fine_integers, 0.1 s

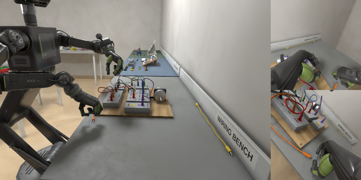R 442 -307 21, 0 -1 -100, 96 29 0, 11, tips 18 28 106, 18 65 108, 6 43 74, -10 40 66, -22 39 60. L 519 -162 206, -16 -63 -76, -96 29 -4, 23, tips 15 -28 124, 24 -65 125, 6 -66 125, -10 -41 66, -21 -39 60. Base. Camera 695 -1005 407, -6 94 -33, 100 6 0
44179,-30678,2123,18716,25136,-47,1103,1758,2841,10632,1756,6543,10782,627,4346,7449,-978,4014,6580,-2156,3890,5960,51929,-16216,20591,14944,-20366,5964,2260,1484,-2797,12421,2398,-6526,12503,619,-6587,12519,-963,-4077,6553,-2139,-3859,5978,0,0,0

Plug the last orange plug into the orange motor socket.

44168,-30676,2129,18716,25137,-42,1110,1761,2819,10642,1719,6534,10821,624,4348,7461,-979,4015,6585,-2137,3892,5972,52043,-16796,20630,14405,-20073,6401,2292,1482,-2808,12421,2400,-6520,12504,620,-6621,12519,-964,-4077,6567,-2081,-3892,5952,-1,-4,-1
